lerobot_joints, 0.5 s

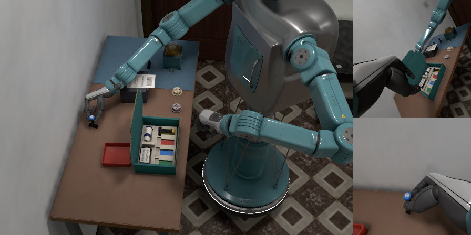R joints 59 12 -64 41 15 -23 108, 723 -117 894, 43 60 -67, 81 -58 0, 4, tips 16 30 125, 16 55 126, 7 43 69. L joints 42 78 -33 120 108 -52 -30, 418 255 1103, 14 -22 -97, -49 83 -26, 11, tips 15 -28 124, 15 -66 126, 6 -44 74. Torso joints 369. Base. Camera 834 1005 2213, -25 -58 -77, -92 39 0
{"right_j1.pos": 59.1, "right_j2.pos": 11.9, "right_j3.pos": -64.0, "right_j4.pos": 41.3, "right_j5.pos": 14.9, "right_j6.pos": -23.3, "right_j7.pos": 107.8, "right_grip.pos": 4, "right_thumb_x.pos": 15.6, "right_thumb_y.pos": 29.9, "right_thumb_z.pos": 124.7, "right_index_x.pos": 16.1, "right_index_y.pos": 54.6, "right_index_z.pos": 126.2, "right_middle_x.pos": 6.6, "right_middle_y.pos": 43.2, "right_middle_z.pos": 69.4, "left_j1.pos": 42.2, "left_j2.pos": 78.4, "left_j3.pos": -33.0, "left_j4.pos": 120.1, "left_j5.pos": 107.6, "left_j6.pos": -51.5, "left_j7.pos": -29.7, "left_grip.pos": 12, "left_thumb_x.pos": 15.0, "left_thumb_y.pos": -28.4, "left_thumb_z.pos": 124.5, "left_index_x.pos": 15.1, "left_index_y.pos": -65.7, "left_index_z.pos": 125.9, "left_middle_x.pos": 6.1, "left_middle_y.pos": -43.5, "left_middle_z.pos": 74.0, "t1.pos": 369.4, "forward.pos": 0.0, "left.pos": 0.0, "turn_left.pos": 0.0}

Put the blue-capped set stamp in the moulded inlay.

{"right_j1.pos": 58.9, "right_j2.pos": 15.2, "right_j3.pos": -64.0, "right_j4.pos": 48.6, "right_j5.pos": 16.3, "right_j6.pos": -27.3, "right_j7.pos": 106.9, "right_grip.pos": 0, "right_thumb_x.pos": 16.2, "right_thumb_y.pos": 38.0, "right_thumb_z.pos": 122.8, "right_index_x.pos": 17.0, "right_index_y.pos": 49.0, "right_index_z.pos": 123.5, "right_middle_x.pos": 6.6, "right_middle_y.pos": 44.3, "right_middle_z.pos": 65.1, "left_j1.pos": 42.2, "left_j2.pos": 78.4, "left_j3.pos": -33.0, "left_j4.pos": 120.2, "left_j5.pos": 107.5, "left_j6.pos": -51.5, "left_j7.pos": -29.6, "left_grip.pos": 11, "left_thumb_x.pos": 14.8, "left_thumb_y.pos": -28.6, "left_thumb_z.pos": 124.4, "left_index_x.pos": 14.9, "left_index_y.pos": -65.5, "left_index_z.pos": 125.9, "left_middle_x.pos": 6.0, "left_middle_y.pos": -43.7, "left_middle_z.pos": 74.1, "t1.pos": 369.4, "forward.pos": 0.0, "left.pos": 0.2, "turn_left.pos": 0.0}
